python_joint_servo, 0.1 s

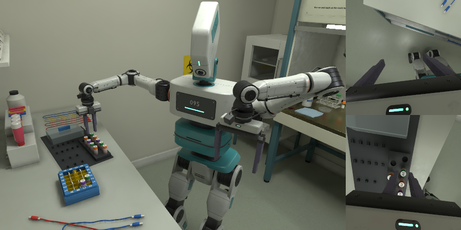R joints 90 110 -92 98 -90 88 -85, 254 -623 91, 0 0 -100, -96 29 0, 34. L joints -15 129 35 119 -50 85 -136, 342 278 280, 0 0 -100, 0 -100 0, 128. Torso joints 336. Base. Camera 1074 496 781, -76 -50 -41, -56 83 2
right.servo_j([1.562, 1.917, -1.600, 1.705, -1.573, 1.529, -1.484])
right.gripper.move(0.034)
left.servo_j([-0.254, 2.245, 0.617, 2.079, -0.872, 1.480, -2.368])
left.gripper.move(0.128)
torso.move(0.336)
base.move(0.000, 0.000, 0.000)

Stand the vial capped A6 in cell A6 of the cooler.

right.servo_j([1.555, 1.916, -1.615, 1.704, -1.574, 1.507, -1.484])
